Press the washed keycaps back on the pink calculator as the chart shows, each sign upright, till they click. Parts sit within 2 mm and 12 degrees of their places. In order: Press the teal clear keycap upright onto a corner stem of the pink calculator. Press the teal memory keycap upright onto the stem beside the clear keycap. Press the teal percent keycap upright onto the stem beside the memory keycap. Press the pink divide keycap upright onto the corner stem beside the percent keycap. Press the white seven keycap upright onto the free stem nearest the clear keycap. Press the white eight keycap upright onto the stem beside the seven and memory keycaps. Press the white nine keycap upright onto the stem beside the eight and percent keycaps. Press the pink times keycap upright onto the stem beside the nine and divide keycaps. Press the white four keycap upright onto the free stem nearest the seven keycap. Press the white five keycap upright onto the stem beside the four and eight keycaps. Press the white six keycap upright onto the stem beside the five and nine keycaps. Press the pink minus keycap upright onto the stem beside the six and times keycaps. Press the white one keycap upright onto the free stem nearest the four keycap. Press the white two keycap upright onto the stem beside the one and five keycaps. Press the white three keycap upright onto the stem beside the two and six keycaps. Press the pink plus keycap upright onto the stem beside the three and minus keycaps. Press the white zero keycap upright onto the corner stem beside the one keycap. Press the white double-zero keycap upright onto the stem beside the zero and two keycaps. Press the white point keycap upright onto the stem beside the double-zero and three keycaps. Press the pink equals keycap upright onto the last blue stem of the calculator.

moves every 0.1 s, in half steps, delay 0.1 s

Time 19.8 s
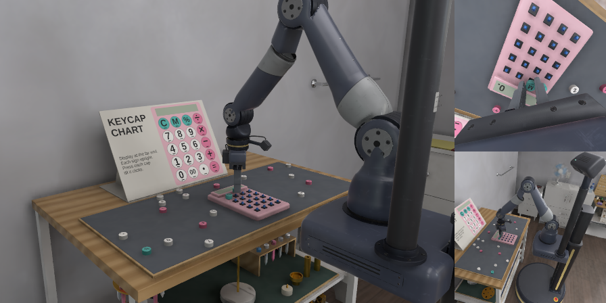C515 R507611534500600500495500400020e543481503

R502514499
R501516502
R500518500
R500518500
hold
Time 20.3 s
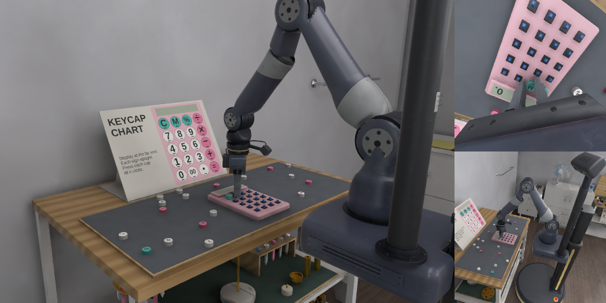C515 R507613534500600501495501400020e542483504

hold
hold
R503508501
R503502501499500498510
R503502501499500498506
R502500499
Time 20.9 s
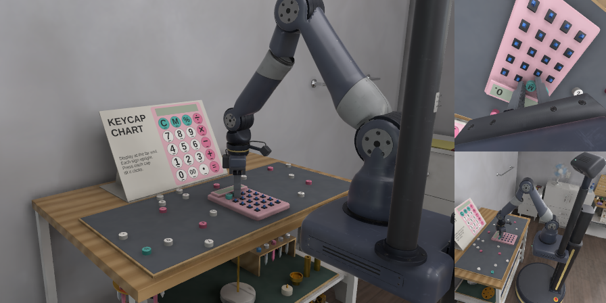C515 R507614534500600500495500400029e542483504

hold
R502496499
R502484499
R501472497500498500504
R492470486500484500500
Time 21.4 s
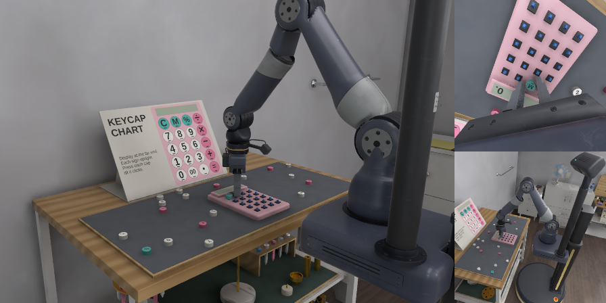C515 R507611534500600500495500400029e543481502

R482472471500468500500
R465478449500442500500
R450484429500418500500
R443492417500404500500
R441496414498402501500
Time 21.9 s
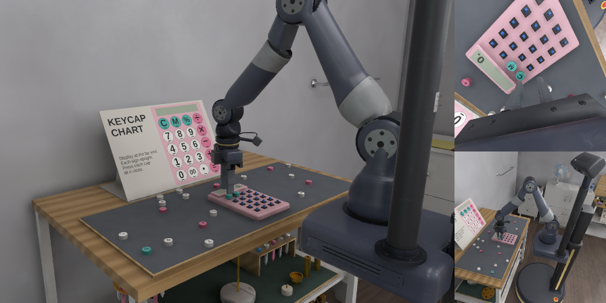C515 R496606519501600501553500415030e540479492

R441496414498402501500
R441498414498402501500
R441500414498402501500
R441500414500402500500
R440498416500402500500
